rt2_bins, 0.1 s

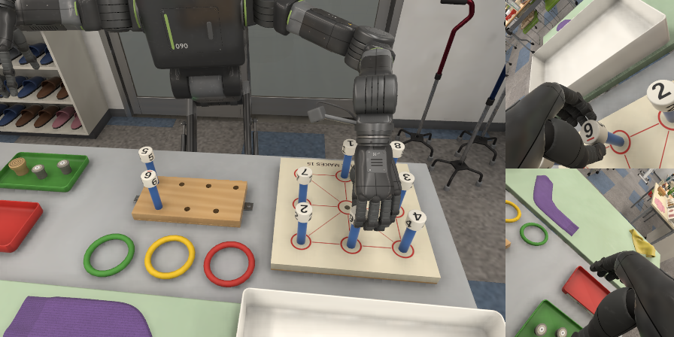R 410 -335 303, 0 0 -100, 100 0 0, 96, tips 15 -12 123, 21 106 124, 4 106 125, -13 107 122, -28 104 102. L 682 360 131, 0 0 -100, -100 5 0, 30, tips 15 -24 125, 21 -69 125, 5 -69 125, -12 -78 122, -27 -80 109. Camera 1120 171 661, -74 -2 -68, 1 100 -4

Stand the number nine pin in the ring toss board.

0 128 128 128 128 128 128 0 128 128 128 128 128 128 128 128 128 128 128 128 128 128 128 128 128 128 128 128 128 113 128 128 128 128 126 128 128 126 128 128 128 128 128 128 128
